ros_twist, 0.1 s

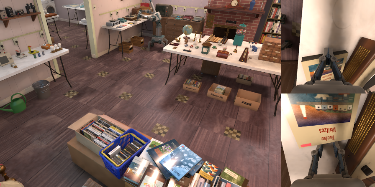R 596 -48 443, 28 1 -96, 96 7 28, 32. L 583 110 439, 34 4 -94, 94 9 34, 0. Base. Camera -1307 5059 1637, 28 -78 -56, -94 -34 0

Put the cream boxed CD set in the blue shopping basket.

right_twist: {linear: {x: -0.012, y: 0.001, z: 0.075}, angular: {x: 0.00, y: 0.00, z: 0.00}}
right_gripper: {position: 0.032}
left_twist: {linear: {x: -0.014, y: 0.006, z: 0.074}, angular: {x: 0.00, y: 0.00, z: 0.00}}
left_gripper: {position: 0.000}
cmd_vel: {linear: {x: 0.000, y: 0.000}, angular: {z: 0.00}}
